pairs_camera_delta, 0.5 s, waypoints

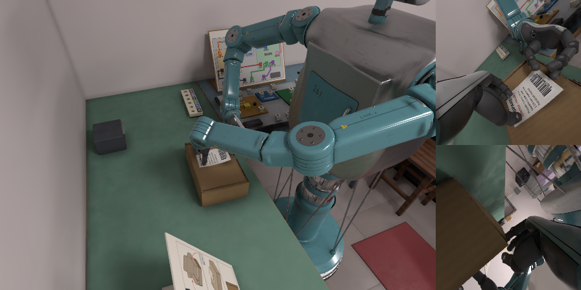R 41 9 913, -49 56 -67, 85 47 -22, 13, tips 10 32 119, 27 62 128, 2 59 126. L -56 39 903, -2 74 67, 30 65 -70, 41, tips 15 -19 125, 21 -75 125, 4 -75 125. Base. Camera 728, 1 -74 -67

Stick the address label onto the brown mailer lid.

R: position x=+14 y=-2 z=+8 rotation rx=+0.1 ry=+0.1 rz=+0.0 grip=+3 thumb thumb_x=+3 thumb_y=-1 thumb_z=+4 index index_x=-3 index_y=+1 index_z=-1 middle middle_x=+1 middle_y=+2 middle_z=+0 | L: position x=+6 y=+2 z=+3 rotation rx=+0.1 ry=+0.1 rz=-0.3 grip=+3 thumb thumb_x=+0 thumb_y=+1 thumb_z=-1 index index_x=-1 index_y=-1 index_z=+0 middle middle_x=+0 middle_y=-3 middle_z=+1 | base forward=+0 left=+0 turn_left=+0.0
